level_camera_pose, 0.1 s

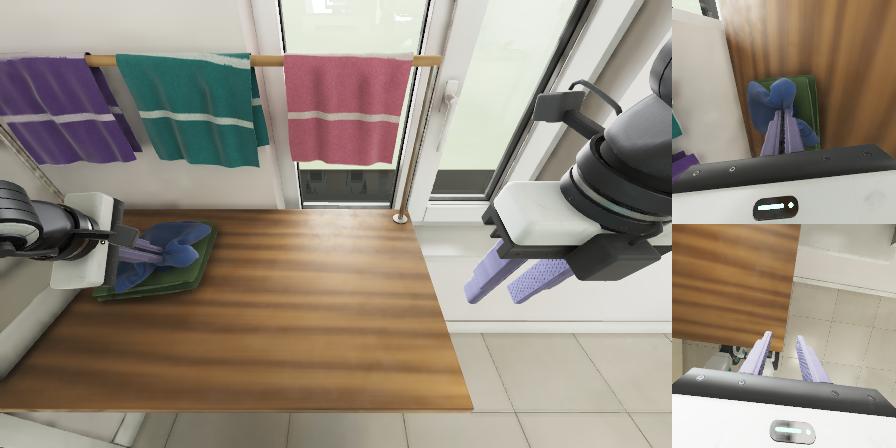R 201 276 180, 0 98 17, 100 0 0, 46. L -358 377 328, -7 84 55, 10 55 -83, 4. Base. Head 0 42. Camera 468, 0 67 74, 100 0 0
R550569295500598517600500500046 L411594332493584555510555417004 B500500500 E500500

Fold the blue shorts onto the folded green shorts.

L411592333494590544510544411000 E499500
